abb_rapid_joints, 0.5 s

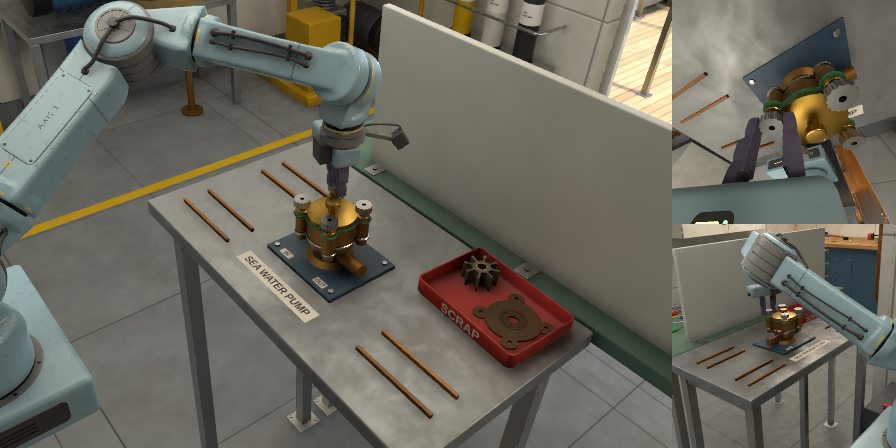R joints -23 57 -77 82 24 101 112, 614 -137 118, 0 0 -100, -28 -96 0, 25. Torso joints 478. Base. Camera 31 -811 717, 52 61 -60, 78 -63 4
MoveAbsJ [-23.1,56.7,-76.5,81.6,23.9,100.8,112.5], vmax, fine, tool0;
g_MoveTo 24.7;
Set_torso [478.3];
Set_base [0.0,0.0,0.0];

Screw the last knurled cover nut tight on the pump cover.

MoveAbsJ [-23.6,57.4,-77.6,82.3,24.7,101.0,115.0], vmax, fine, tool0;
g_MoveTo 39.7;
Set_base [0.1,0.0,0.0];
